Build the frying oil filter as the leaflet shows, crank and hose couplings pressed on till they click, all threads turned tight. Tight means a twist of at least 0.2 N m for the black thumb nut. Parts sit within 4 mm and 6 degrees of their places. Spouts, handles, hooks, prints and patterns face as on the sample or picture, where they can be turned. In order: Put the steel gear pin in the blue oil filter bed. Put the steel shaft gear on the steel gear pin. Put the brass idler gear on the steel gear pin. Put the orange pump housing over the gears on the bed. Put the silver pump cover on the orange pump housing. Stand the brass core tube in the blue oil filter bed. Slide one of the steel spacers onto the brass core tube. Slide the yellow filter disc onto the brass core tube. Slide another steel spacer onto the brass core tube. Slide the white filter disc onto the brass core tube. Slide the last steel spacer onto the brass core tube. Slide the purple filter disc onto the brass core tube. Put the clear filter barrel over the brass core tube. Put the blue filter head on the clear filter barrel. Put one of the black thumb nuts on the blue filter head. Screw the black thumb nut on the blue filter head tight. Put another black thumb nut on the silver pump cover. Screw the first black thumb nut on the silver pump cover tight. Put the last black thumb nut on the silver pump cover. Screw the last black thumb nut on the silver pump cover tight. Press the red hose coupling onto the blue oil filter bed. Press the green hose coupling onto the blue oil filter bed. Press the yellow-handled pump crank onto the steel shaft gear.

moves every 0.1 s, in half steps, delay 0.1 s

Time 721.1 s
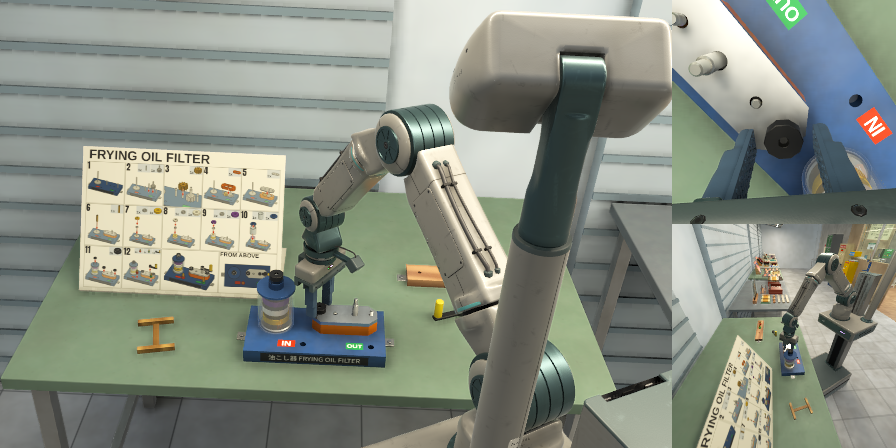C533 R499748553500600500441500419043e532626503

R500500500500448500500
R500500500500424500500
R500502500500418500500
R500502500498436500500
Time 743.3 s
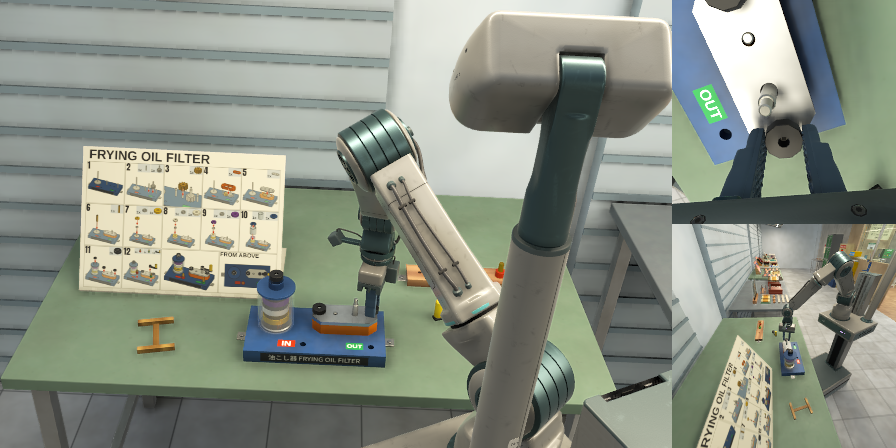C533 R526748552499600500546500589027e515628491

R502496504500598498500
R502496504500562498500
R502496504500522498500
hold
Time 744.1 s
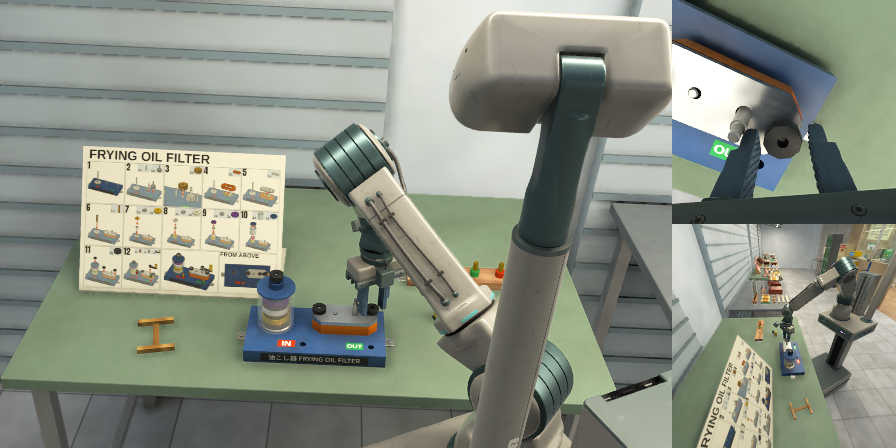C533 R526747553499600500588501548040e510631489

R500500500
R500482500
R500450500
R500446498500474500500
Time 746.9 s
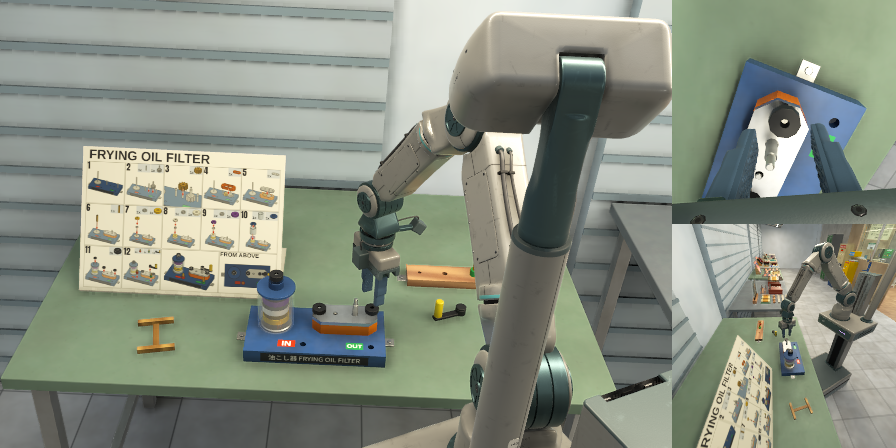C533 R526739553500600500560500420040e559617502

R500500500500390502500e532508512
R500500500500390502500
R498500498500390500500
R500500500500390500500
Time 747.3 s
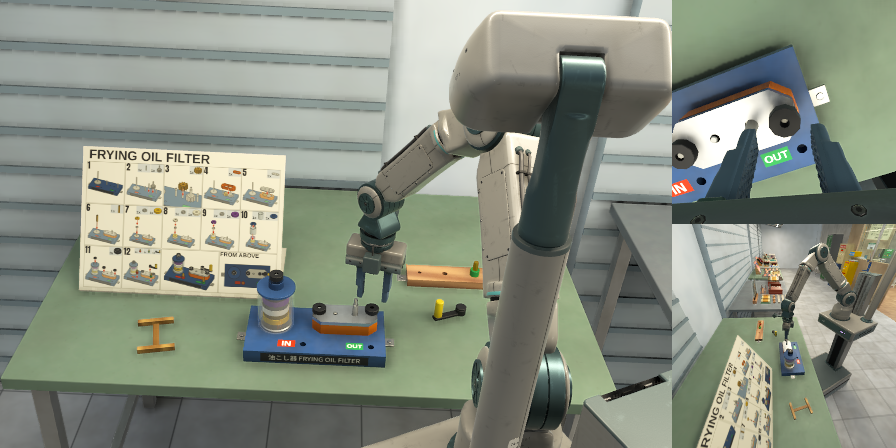C533 R526739553500600500600500491040e567619505

R500500500498388502500
R500518500498414502500
R500550500500460500500
R500556498500490500500
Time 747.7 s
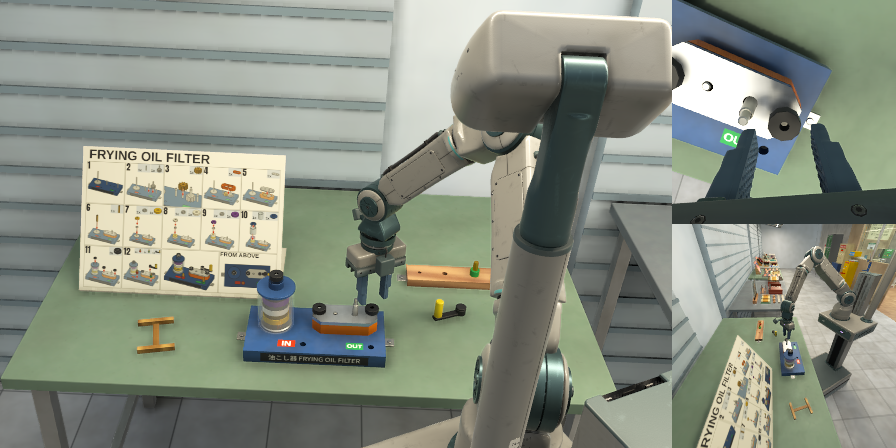C533 R526743553500600500587500549040e572624510

R498530498
hold
hold
hold
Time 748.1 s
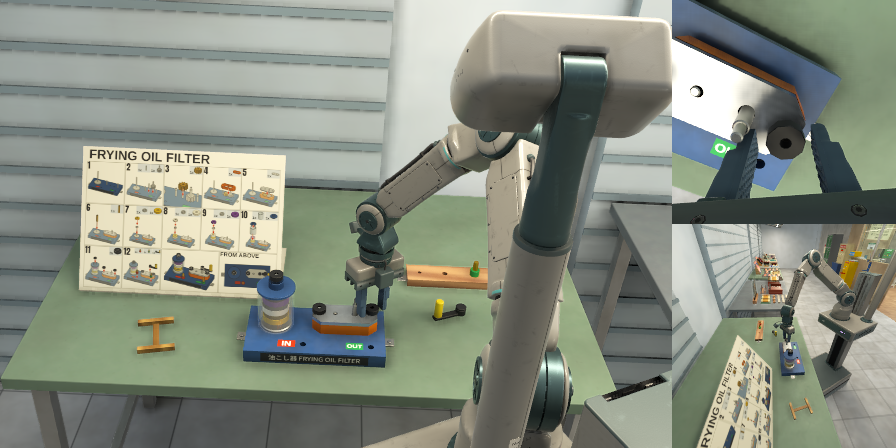C533 R526747553500600500587500549040e572626511

R500500500500500500480
hold
hold
hold
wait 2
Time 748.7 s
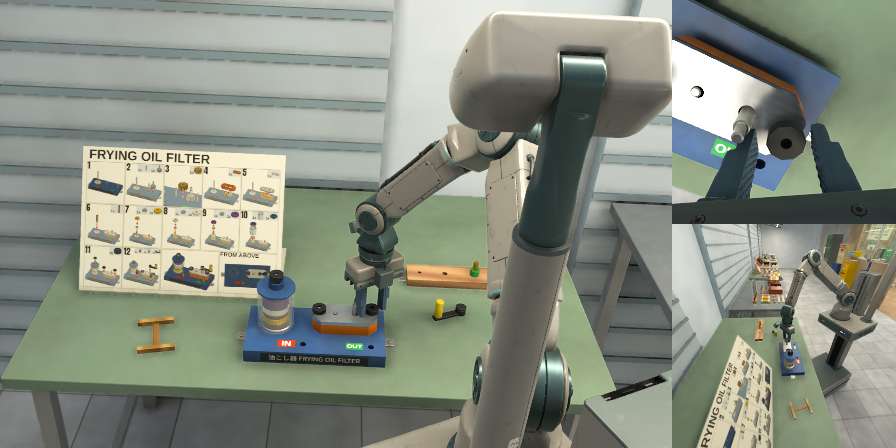C533 R526747553500600500587500549027e572626511

hold
hold
R498500498500526500492
R498500498500570500500
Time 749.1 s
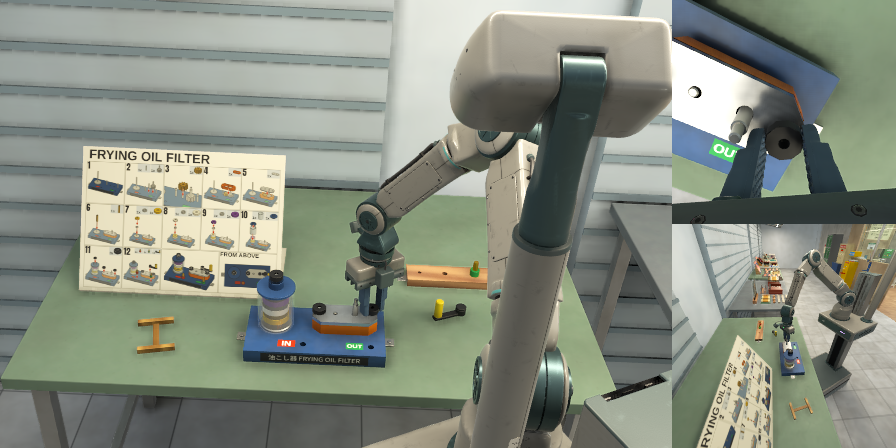C533 R526747553500600500591500542027e571626511

R498500498500600500500
R500500500500610498500
R500498500500612498500
R500498500502612498500
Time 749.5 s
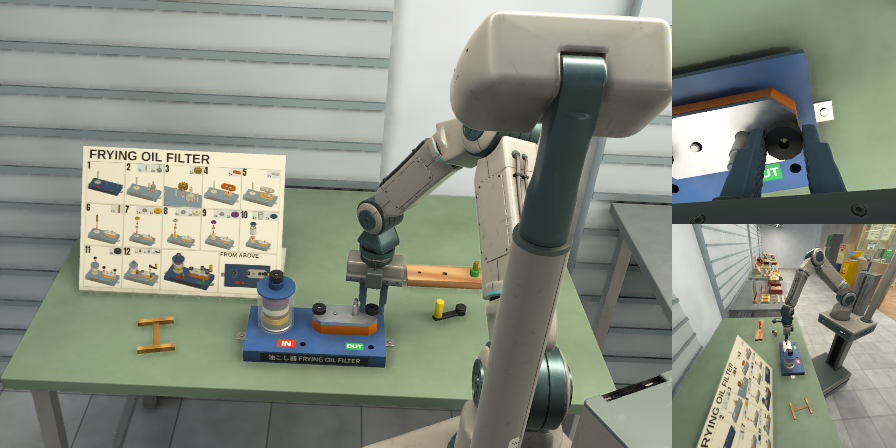C533 R526747553499600500597501475027e565624509

R500498500500610498500
R500498500500610496500
R500498500500610496500
R500498500500610496500
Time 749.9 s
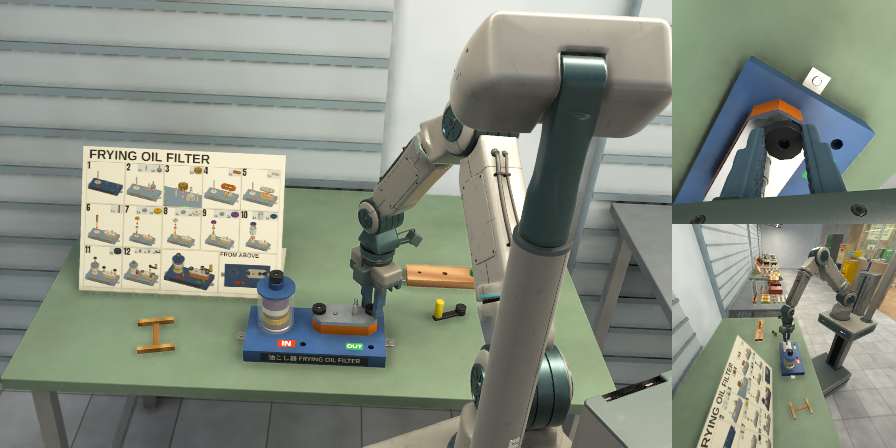C533 R526747553499600500537501407027e555620506

R500498500500610496500
R500498500500612496500
R500498500500612496500
R500498500498610496500
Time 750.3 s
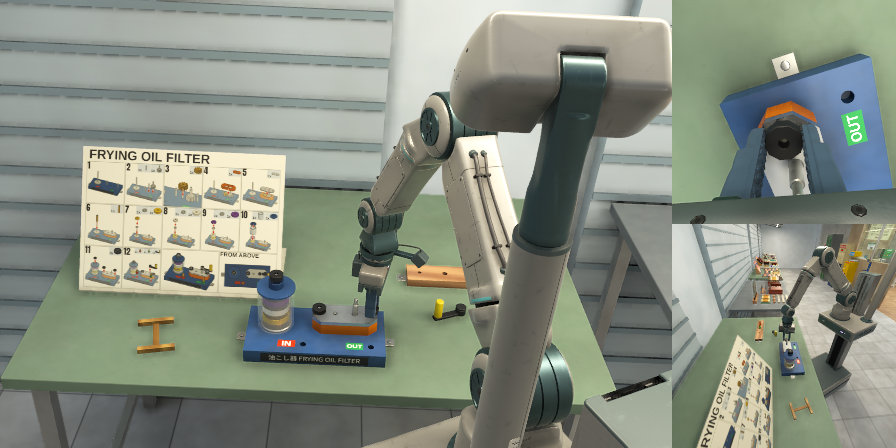C533 R526748553499600501465500406027e548620503

R500498500498610498500e450502484
R500498500500610498500
R500496500500610498500
R500496500500610498500
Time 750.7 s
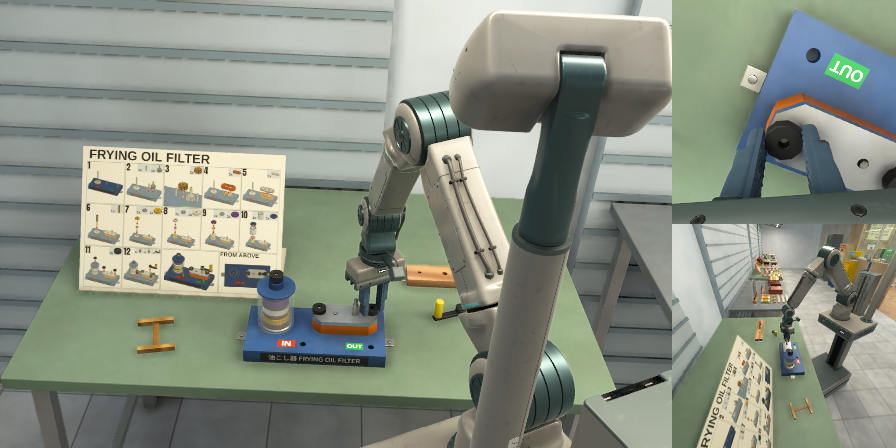C533 R526748553499600500404499473027e536620499

R500496500500610498500
R500496500500610498500
R500496500500610498500
R500496502500610498500
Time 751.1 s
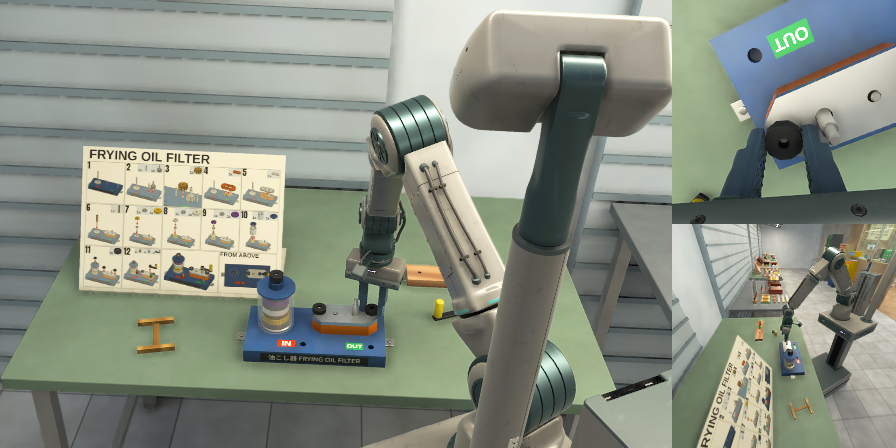C533 R526748553499600500416499554027e527622496

R500496502500610498500
R500494502500610498500
R500494502500610498500
R500494502500610498500
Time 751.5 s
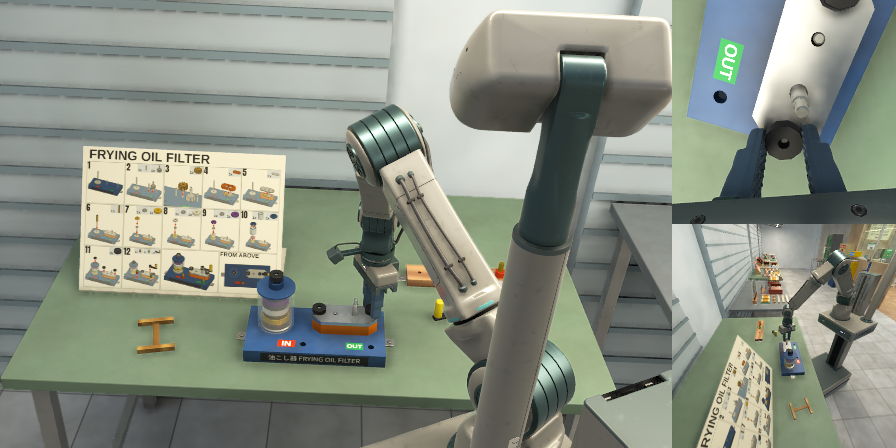C533 R526748553499600500483500599027e519626493

R500494502500610498500
R500494502500612498500
R500494502502612498500
R498492502502610498500
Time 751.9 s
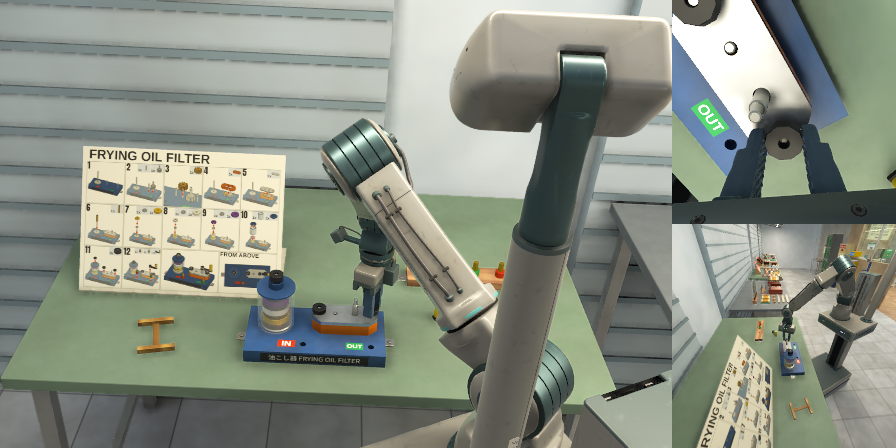C533 R526748552499600500554501584027e512629491

R498492502502586498500
R498492502502542498500
hold
hold
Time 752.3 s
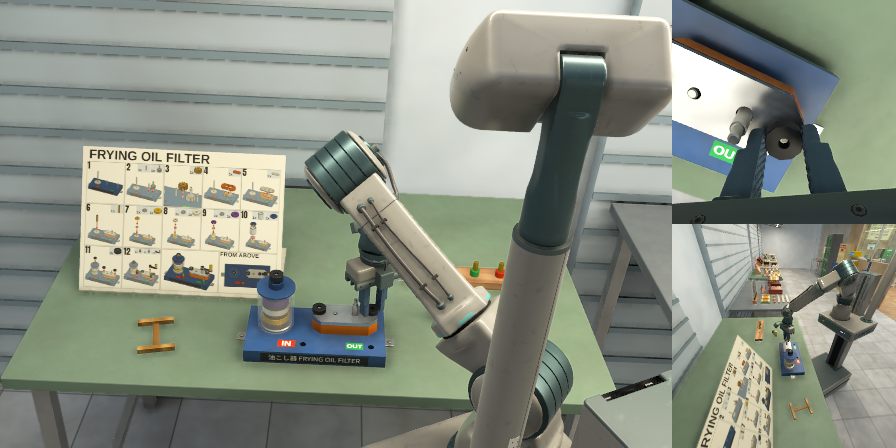C533 R526748552499600499588501548027e507633489

R500492502502498500513
hold
hold
hold
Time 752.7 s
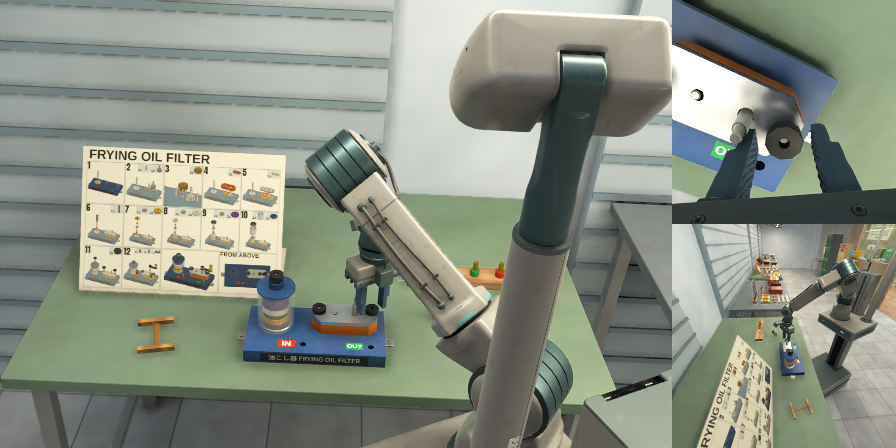C533 R525747553499600500587501549040e507632488

R502498500
R502468500
R500442500498492498500
R500456498498454500500e514472486
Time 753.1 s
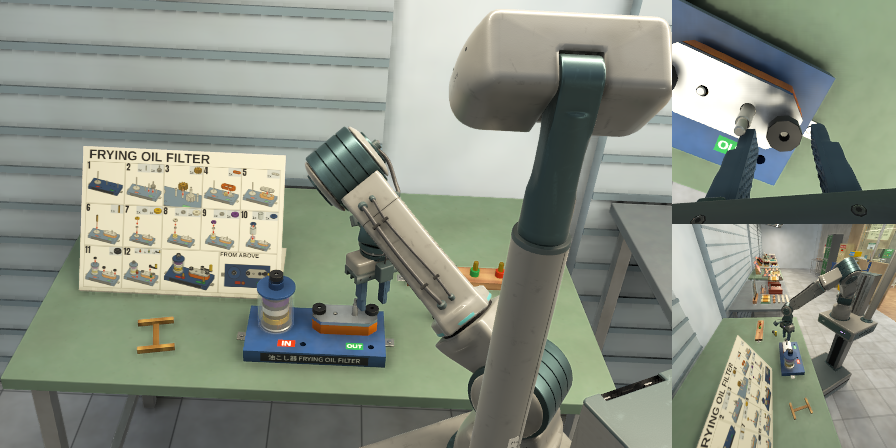C533 R525741553500600500586500551040e508629485

R500486498498412500500
R502500502500394500500
R502502502500390500500
R502500498498388500500
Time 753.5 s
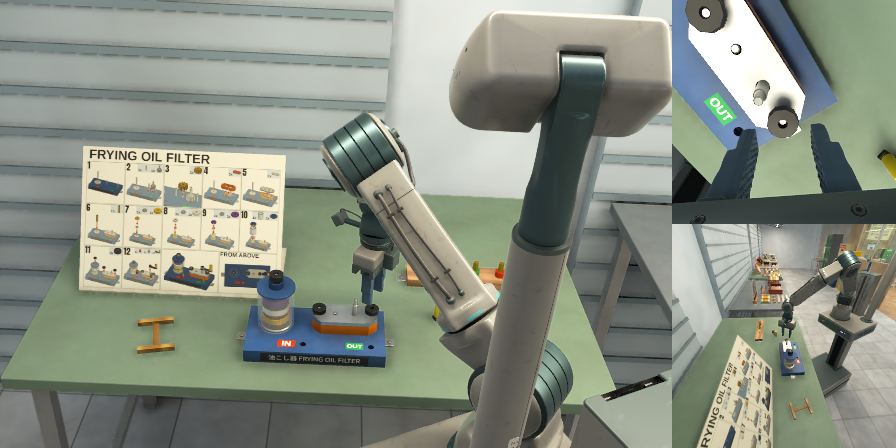C533 R525739553500600500530500595040e515624487

R500500500498390500500
R500500500498390500500
R500500500498390500500
R500500500498390502500
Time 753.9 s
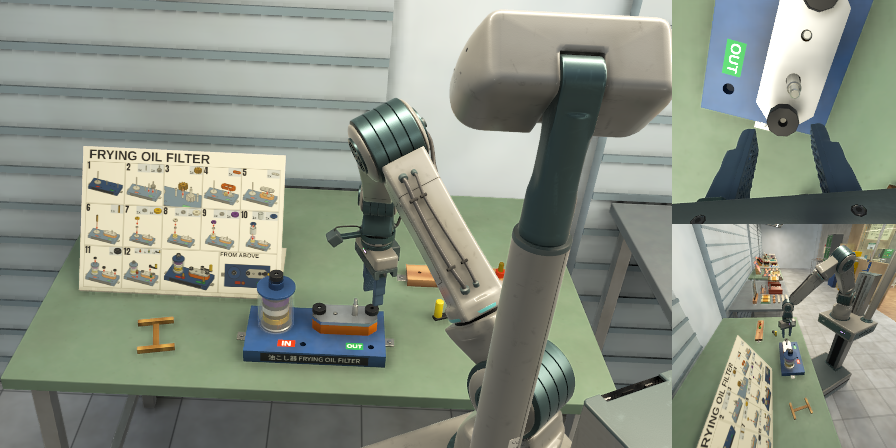C533 R526739553500600500449500586040e523619490

R502500500498390502500
R502500500500390500500
R500500498500390500500e531492510
R500500498498390500500
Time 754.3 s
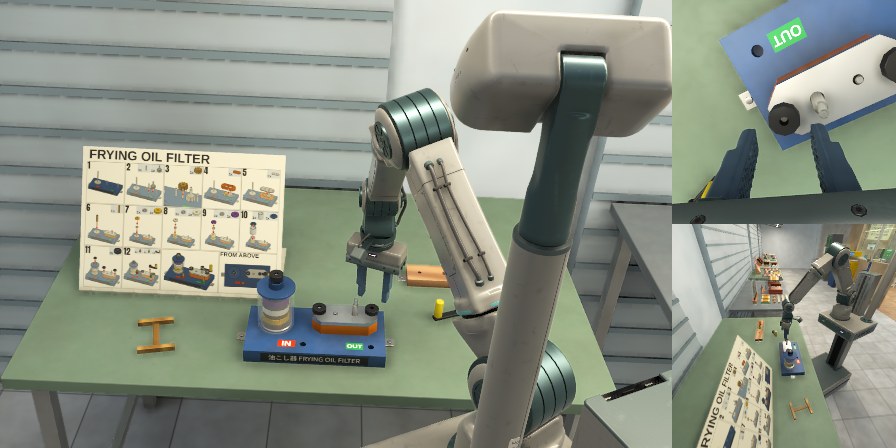C533 R526739553500600500402500520040e532617493

R500500500498390500500
R500500502498390502500
R500500500498390502500
R500500500500390500500
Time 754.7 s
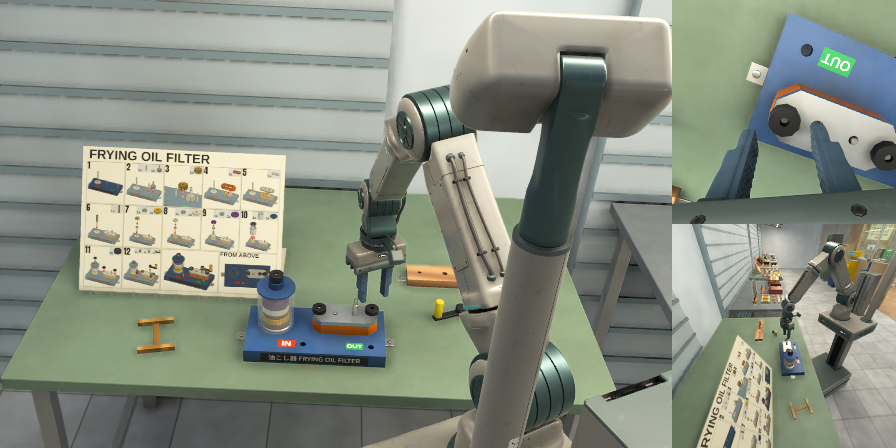C533 R526739553500600500420500440040e541615496

R500500500500390500500
R500500498498390502500
R502500500498390502500
R502500500500390500500
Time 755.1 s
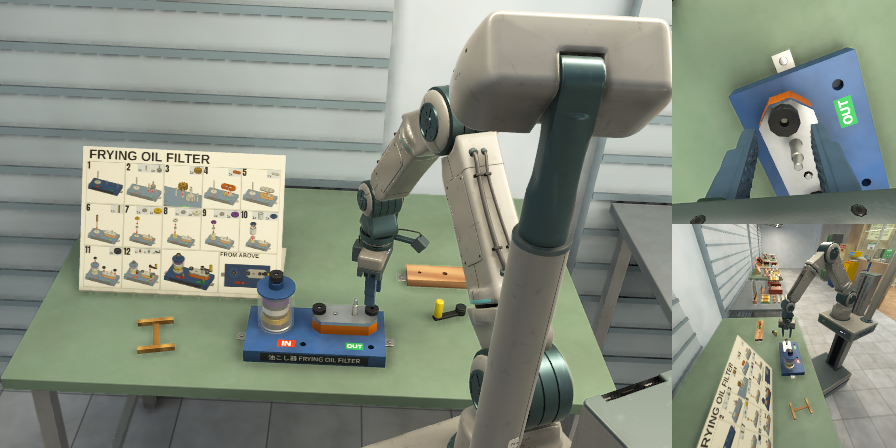C533 R526739553500600500491500400040e549615499

R500500500500388500500
R498502498498388502500e532506512
R500502500498390502500
R500500500500390500500
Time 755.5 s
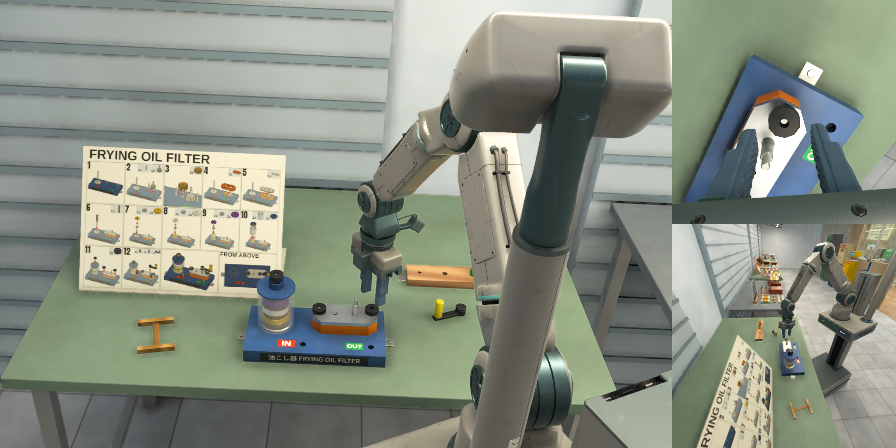C533 R526739553500600500568500427040e557616502

R500500500500390502500
R502500500498390502500
R502500500500390502500
R500500500500390502500
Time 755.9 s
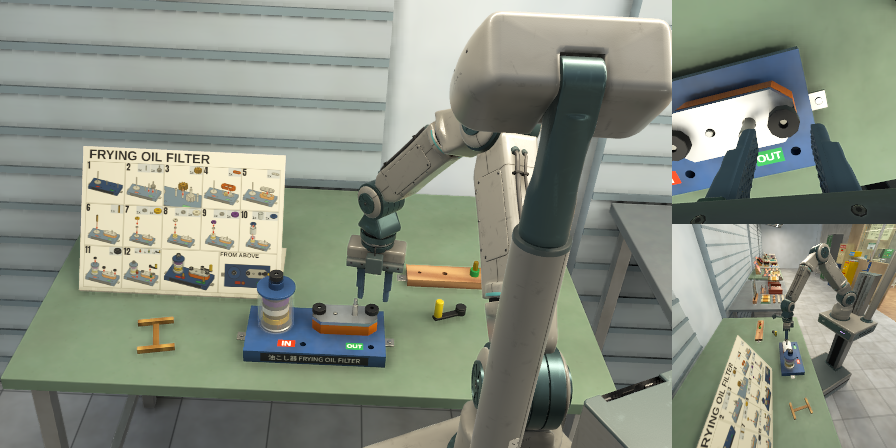C533 R526739553500600500600500491040e563618504

R500506498500398500500
R500534500500436500500
R500558500
R498544500
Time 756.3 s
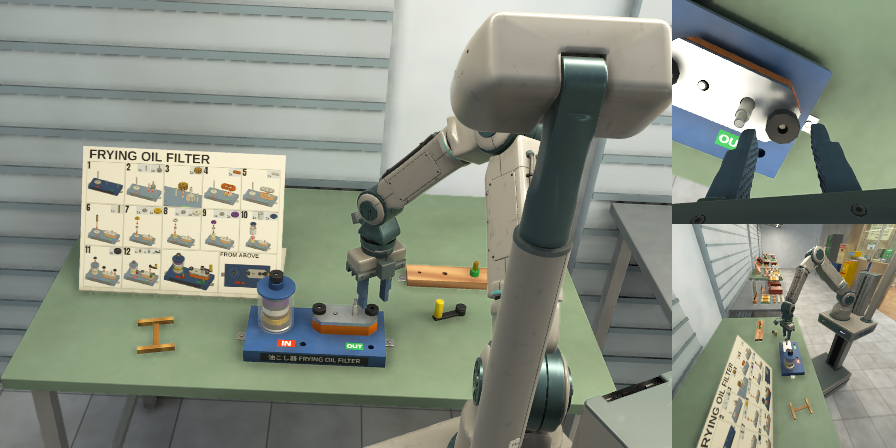C533 R526746553500600500587500549040e570624510

hold
hold
R502500500500500500500
R500500500
